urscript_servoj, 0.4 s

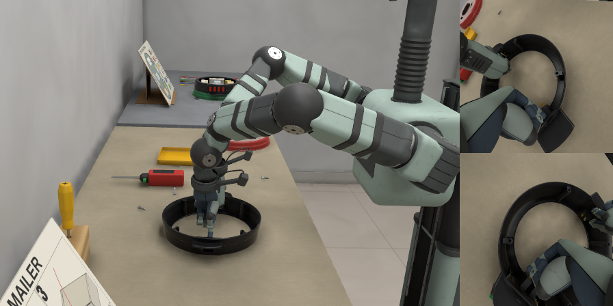R joints 116 7 50 89 57 -25 -94, 471 -106 31, -6 -64 -76, 8 76 -64, 0, tips 17 37 67, 15 38 104, 5 37 62, -8 34 55. L joints 115 11 54 85 51 -29 -105, 497 78 46, 2 47 -88, 4 88 47, 0, tips 18 -37 67, 15 -38 104, 5 -37 62, -9 -34 56. Torso joints 678. Base. Camera 516 1115 611, -5 -94 -33, -100 4 5
servoj([2.0170, 0.1147, 0.8717, 1.5583, 0.9905, -0.4396, -1.6335]) # right
rq_move(255) # right
set_thumb([0.017, 0.037, 0.067]) # right
set_index([0.015, 0.038, 0.104]) # right
set_middle([0.005, 0.037, 0.062]) # right
set_ring([-0.008, 0.034, 0.055]) # right
servoj([1.9993, 0.1902, 0.9355, 1.4838, 0.8896, -0.5071, -1.8326]) # left
rq_move(255) # left
set_thumb([0.018, -0.037, 0.067]) # left
set_index([0.015, -0.038, 0.104]) # left
set_middle([0.005, -0.037, 0.062]) # left
set_ring([-0.009, -0.034, 0.056]) # left
set_torso([0.678])
set_base([0.000, 0.000, 0.0000])

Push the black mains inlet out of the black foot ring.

servoj([1.9968, 0.0761, 0.8170, 1.4174, 0.9712, -0.5064, -1.7160]) # right
set_thumb([0.018, 0.037, 0.067]) # right
set_index([0.014, 0.040, 0.105]) # right
set_middle([0.005, 0.037, 0.063]) # right
set_ring([-0.008, 0.033, 0.056]) # right
servoj([1.9912, 0.1617, 0.9097, 1.4037, 0.8821, -0.5488, -1.8694]) # left
set_thumb([0.018, -0.038, 0.068]) # left
set_index([0.015, -0.040, 0.105]) # left
